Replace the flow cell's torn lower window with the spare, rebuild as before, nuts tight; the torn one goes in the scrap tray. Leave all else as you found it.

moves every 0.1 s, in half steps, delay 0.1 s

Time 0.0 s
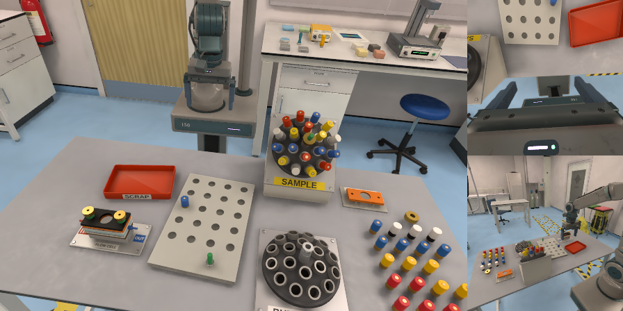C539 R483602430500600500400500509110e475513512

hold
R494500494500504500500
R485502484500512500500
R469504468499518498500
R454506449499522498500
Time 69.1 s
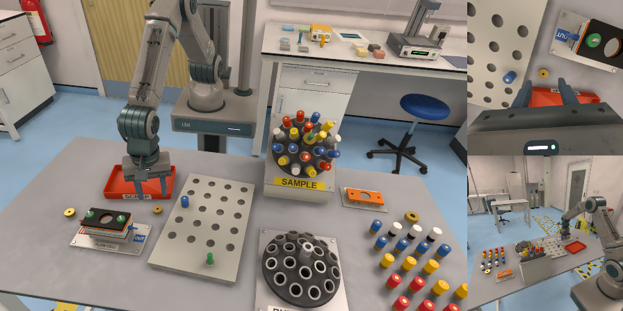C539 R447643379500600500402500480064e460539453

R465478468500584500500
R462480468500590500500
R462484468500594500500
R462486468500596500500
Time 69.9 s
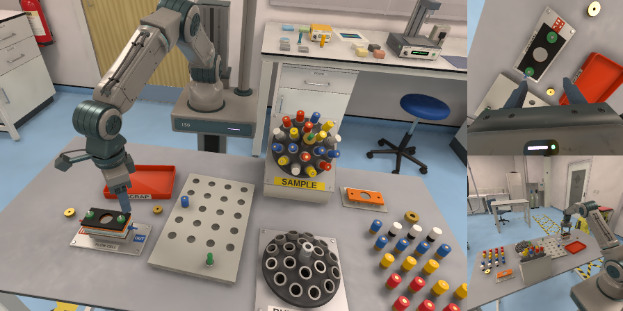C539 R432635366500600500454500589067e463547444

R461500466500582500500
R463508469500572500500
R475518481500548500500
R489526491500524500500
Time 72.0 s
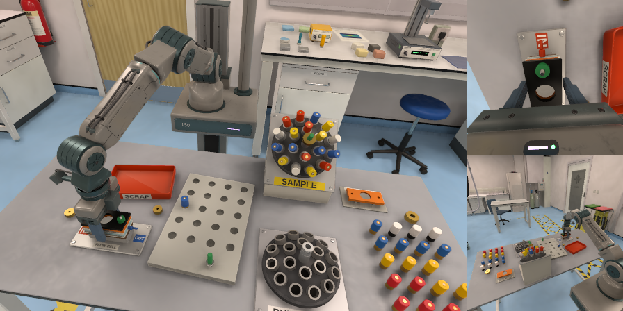C539 R424652359500600500513500599058e460564434

hold
hold
R498500501500500500492
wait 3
R500494500
R501488502
R501476502
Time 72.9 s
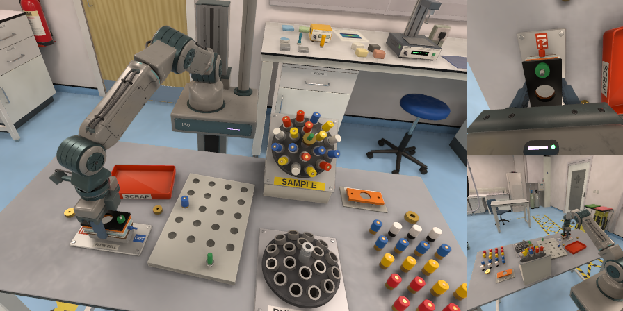C539 R424652359500600500513500599052e460564434

R501470502
R500466500
R499466498
R500466500
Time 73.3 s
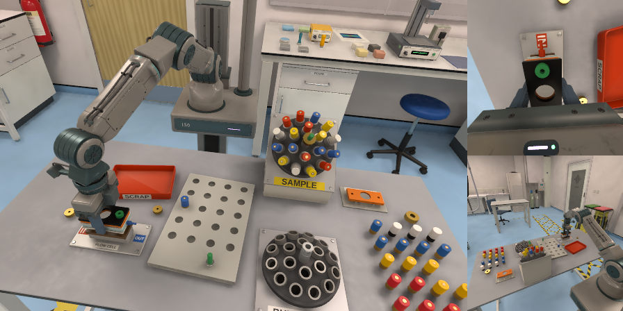C539 R424647359500600500513500599052e460562435

R500468500
R500470500
R500470500
R500470500
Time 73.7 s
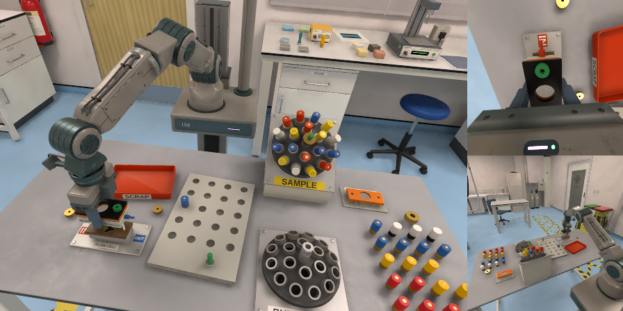C539 R424641359500600500513500599052e460560436

R499468503
R493466507
R483468514
R464476529
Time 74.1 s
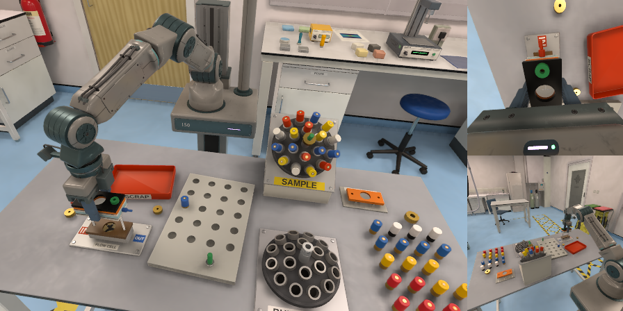C539 R423635360500600500512500599052e460557438

R448488544
R435502555
R432510557
R432518557
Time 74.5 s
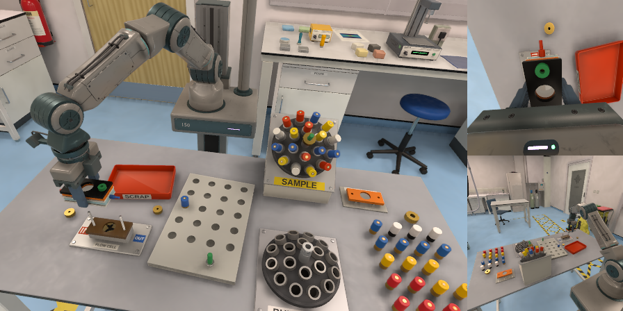C539 R412634369500600500513500599052e456552442

R433520554
R434526553
R434530553
R435534555
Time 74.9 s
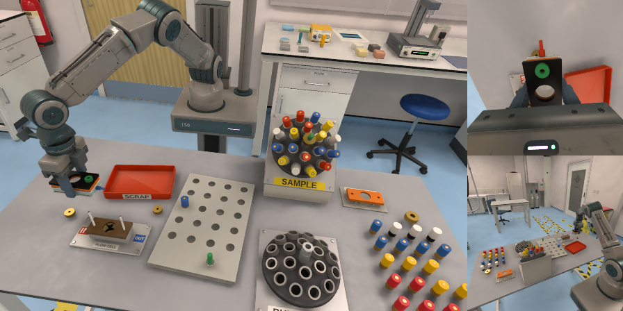C539 R399639380500600500513500599052e450550445

R437536554
R442542550
R444548546
R452556539
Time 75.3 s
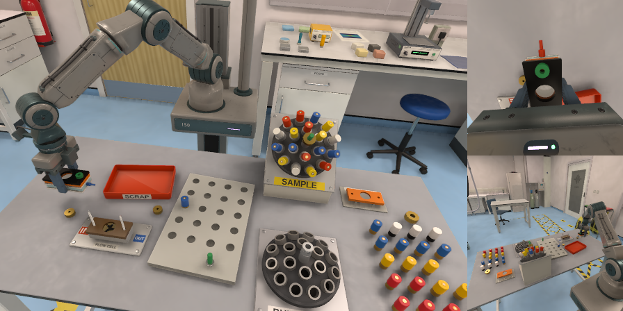C539 R386648391500600500513500599052e443550448

R461558531
R479552519
R492542510
R499526503
